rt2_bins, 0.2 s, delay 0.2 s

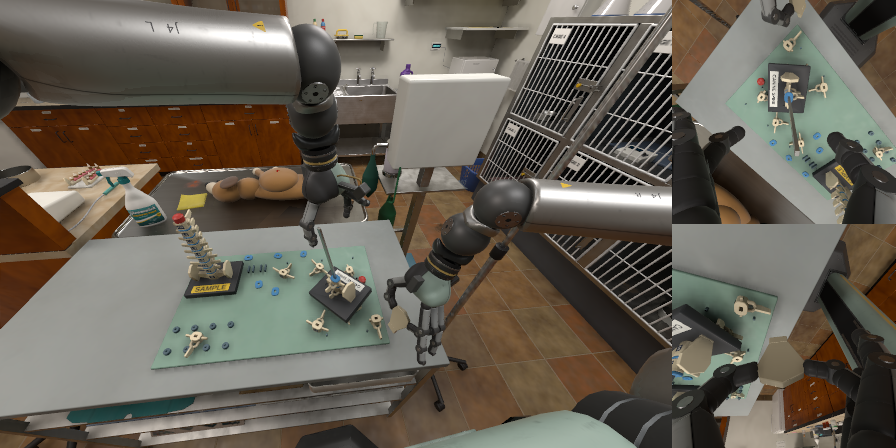R 336 -201 145, -17 40 -90, -95 -30 4, 40, tips 0 -33 130, 23 78 145, 0 25 131, -23 83 143. L 499 -73 304, -1 -11 -99, -61 79 -8, 90, tips 0 57 145, 23 -98 133, 0 -50 147, -23 -103 129. Base. Camera 137 -18 635, 73 -13 -67, -18 -98 0

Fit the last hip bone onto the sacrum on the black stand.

0 128 128 128 128 128 128 203 128 128 128 128 128 128 128 128 128 128 128 128 130 133 129 124 129 128 132 128 124 128 128 128 128 128 134 128 128 128 128 128 128 128
